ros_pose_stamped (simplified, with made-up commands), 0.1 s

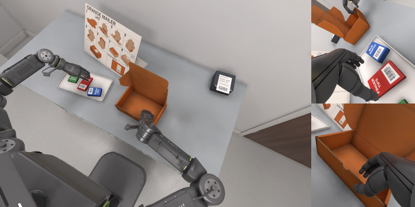R 445 -47 82, -8 26 -96, 97 25 -1, 25, tips 13 20 104, 18 58 105, 3 57 105, -11 58 102, -24 58 92. L 497 395 77, 20 0 -98, -17 98 -3, 72, tips 13 3 104, 18 -82 105, 3 -82 105, -10 -82 103, -23 -83 89. Base. Camera 265 -208 851, 35 16 -92, 47 -88 2
right_pose: {position: {x: 0.4448, y: -0.0471, z: 0.0819}, orientation: {x: -0.605, y: -0.784, z: -0.081, w: 0.112}}
right_gripper: {position: 0.0251}
right_thumb: {thumb_x: 0.0129, thumb_y: 0.0199, thumb_z: 0.1043}
right_index: {index_x: 0.0176, index_y: 0.0580, index_z: 0.1054}
right_middle: {middle_x: 0.0027, middle_y: 0.0571, middle_z: 0.1049}
right_ring: {ring_x: -0.0107, ring_y: 0.0577, ring_z: 0.1021}
right_little: {little_x: -0.0235, little_y: 0.0577, little_z: 0.0918}
left_pose: {position: {x: 0.4974, y: 0.3947, z: 0.0771}, orientation: {x: -0.088, y: 0.991, z: -0.007, w: 0.101}}
left_gripper: {position: 0.0723}
left_thumb: {thumb_x: 0.0126, thumb_y: 0.0032, thumb_z: 0.1045}
left_index: {index_x: 0.0177, index_y: -0.0818, index_z: 0.1054}
left_middle: {middle_x: 0.0032, middle_y: -0.0817, middle_z: 0.1050}
left_ring: {ring_x: -0.0101, ring_y: -0.0823, ring_z: 0.1026}
left_little: {little_x: -0.0235, little_y: -0.0827, little_z: 0.0886}
base: {forward: 0.0000, left: 0.0000, turn_left: 0.000}

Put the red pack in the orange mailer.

right_pose: {position: {x: 0.4468, y: -0.0999, z: 0.1300}, orientation: {x: -0.605, y: -0.772, z: -0.126, w: 0.151}}
right_gripper: {position: 0.0445}
right_thumb: {thumb_x: 0.0129, thumb_y: 0.0109, thumb_z: 0.1043}
right_index: {index_x: 0.0176, index_y: 0.0674, index_z: 0.1055}
right_middle: {middle_x: 0.0029, middle_y: 0.0679, middle_z: 0.1051}
right_ring: {ring_x: -0.0107, ring_y: 0.0676, ring_z: 0.1021}
right_little: {little_x: -0.0235, little_y: 0.0697, little_z: 0.0918}
left_pose: {position: {x: 0.4976, y: 0.3956, z: 0.0769}, orientation: {x: -0.084, y: 0.991, z: 0.000, w: 0.104}}
left_gripper: {position: 0.0720}
left_index: {index_x: 0.0176, index_y: -0.0814, index_z: 0.1053}
left_middle: {middle_x: 0.0032, middle_y: -0.0819, middle_z: 0.1048}
left_ring: {ring_x: -0.0100, ring_y: -0.0824, ring_z: 0.1026}
left_little: {little_x: -0.0234, little_y: -0.0827, little_z: 0.0886}
base: {forward: -0.0001, left: 0.0000, turn_left: 0.000}
